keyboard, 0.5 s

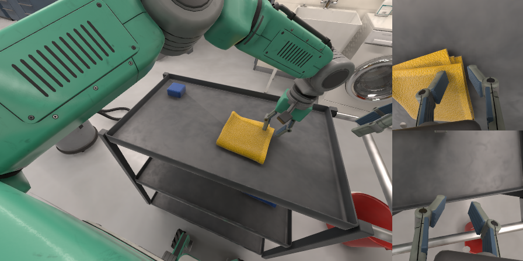R 419 292 280, -26 94 23, 68 0 73, 38. L 247 380 350, -15 98 8, 86 17 -48, 33. Base. Head 23 47. Camera 1242, 0 74 67, 100 0 0

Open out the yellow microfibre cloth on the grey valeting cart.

L> a3 f4 w1 x33
